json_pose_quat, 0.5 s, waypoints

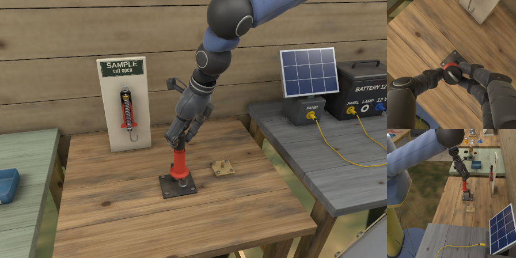R 643 58 218, 29 17 -94, 52 -86 0, 24, tips 0 -24 176, 15 22 178, -15 22 178. Base. Camera 60 318 678, 74 -38 -56, -44 -90 3
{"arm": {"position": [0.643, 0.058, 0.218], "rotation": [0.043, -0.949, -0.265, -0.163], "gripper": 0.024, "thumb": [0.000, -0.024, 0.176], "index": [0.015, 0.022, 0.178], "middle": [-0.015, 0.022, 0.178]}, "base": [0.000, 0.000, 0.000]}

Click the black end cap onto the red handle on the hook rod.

{"arm": {"position": [0.642, 0.057, 0.214], "gripper": 0.009, "thumb": [0.000, -0.004, 0.168], "index": [0.015, 0.008, 0.173], "middle": [-0.015, 0.005, 0.172]}}
